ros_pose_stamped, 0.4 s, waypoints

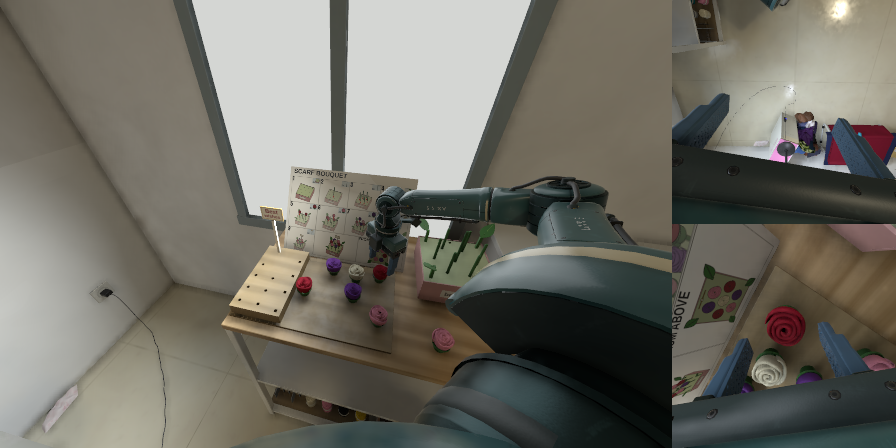R 419 -443 86, 0 0 -100, -100 7 0, 71. L 268 337 359, 0 -1 -100, -48 88 -1, 110. Base. Head -36 37. Camera 100 -50 596, 65 -46 -60, -58 -81 0
right_pose: {position: {x: 0.4188, y: -0.4430, z: 0.0863}, orientation: {x: -0.680, y: 0.733, z: -0.001, w: 0.000}}
right_gripper: {position: 0.0706}
left_pose: {position: {x: 0.2683, y: 0.3371, z: 0.3592}, orientation: {x: 0.245, y: -0.970, z: 0.003, w: 0.002}}
left_gripper: {position: 0.1100}
base: {forward: 0.0000, left: 0.0000, turn_left: 0.000}
head: {pan: -0.621, tilt: 0.647}

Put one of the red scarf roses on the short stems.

right_pose: {position: {x: 0.4180, y: -0.4425, z: 0.0505}, orientation: {x: -0.680, y: 0.733, z: -0.001, w: 0.001}}
base: {forward: 0.0001, left: 0.0001, turn_left: 0.000}
